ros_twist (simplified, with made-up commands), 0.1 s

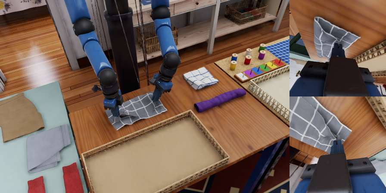R 491 -99 58, 0 0 -100, 90 -43 0, 2. L 439 106 61, 5 -38 -92, 91 40 -11, 2. Base. Camera 1243 -28 872, -71 7 -70, 17 98 -7

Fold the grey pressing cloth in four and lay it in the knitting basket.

right_twist: {linear: {x: 0.052, y: 0.022, z: -0.061}, angular: {x: -0.01, y: 0.02, z: 0.03}}
right_gripper: {position: 0.000}
left_twist: {linear: {x: 0.057, y: 0.024, z: -0.062}, angular: {x: -0.08, y: 0.06, z: 0.14}}
left_gripper: {position: 0.001}
cmd_vel: {linear: {x: 0.000, y: 0.000}, angular: {z: 0.00}}
